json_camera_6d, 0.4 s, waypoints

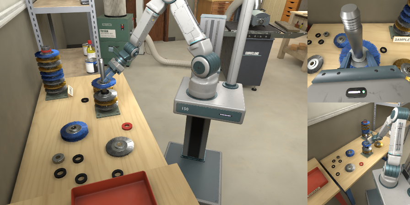R -278 -135 1207, -69 72 4, -44 -47 77, 44. Base. Camera 730, 1 -85 -52
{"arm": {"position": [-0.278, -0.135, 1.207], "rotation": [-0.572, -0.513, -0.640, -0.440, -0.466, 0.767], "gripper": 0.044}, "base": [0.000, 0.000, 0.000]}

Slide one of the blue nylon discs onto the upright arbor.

{"arm": {"position": [-0.279, -0.092, 1.232], "rotation": [-0.571, -0.513, -0.642, -0.440, -0.469, 0.766], "gripper": 0.034}, "base": [0.000, 0.000, 0.000]}
